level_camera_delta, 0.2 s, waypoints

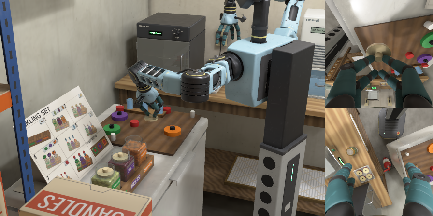R 321 547 2114, 0 100 0, -68 0 -73, 112, tips 19 -66 131, 19 66 131, -19 66 131, -19 -66 131. L -38 726 1661, 22 90 39, -86 0 50, 14, tips 18 14 130, 19 -16 131, -19 -9 129, -19 7 129. Base. Camera 905, 0 40 92, 100 0 0

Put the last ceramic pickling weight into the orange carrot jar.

R500500501500500500500 L452479378499500500486t500496499i500504498m500500500r500500500 B500500500
